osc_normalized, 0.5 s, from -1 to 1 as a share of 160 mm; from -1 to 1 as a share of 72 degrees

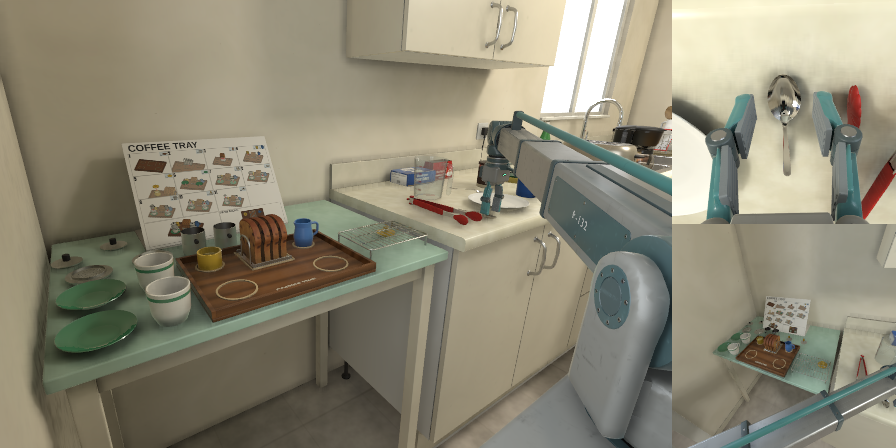R 647 -607 73, 0 0 -100, 0 100 0, 46. Base. Camera 20 427 398, 77 -55 -33, -58 -82 1

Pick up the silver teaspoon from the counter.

[0.000, -0.001, -0.059, 0.000, 0.000, 0.000, 0.55, 0.000, 0.000, 0.000]
